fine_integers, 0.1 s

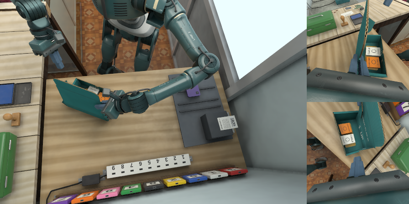R 450 -46 212, 34 26 -90, 93 5 36, 0. L 518 160 156, 22 -76 -61, -96 -6 -27, 5. Base. Camera 634 396 836, -32 -6 -95, -42 90 9
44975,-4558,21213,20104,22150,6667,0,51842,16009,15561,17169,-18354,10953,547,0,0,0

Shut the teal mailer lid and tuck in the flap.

43801,-1854,18064,19866,21703,6062,0,51857,15990,15485,17188,-18337,10960,0,2,20,3
